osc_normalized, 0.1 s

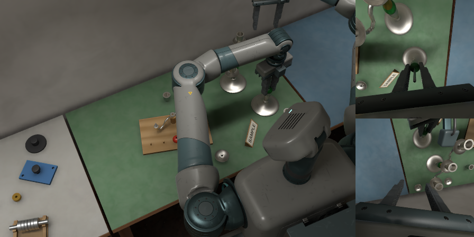R 701 -297 246, 0 0 -100, 28 96 0, 67. L 514 -228 105, 0 0 -100, 18 -98 0, 29. Base. Camera -280 407 1388, 53 -17 -83, -38 -92 -5

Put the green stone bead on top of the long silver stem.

[0.000, 0.000, 0.000, 0.000, 0.000, 0.000, -0.05, 0.000, 0.000, 0.000, 0.000, 0.000, 0.000, 0.30, 0.000, 0.000, 0.000]
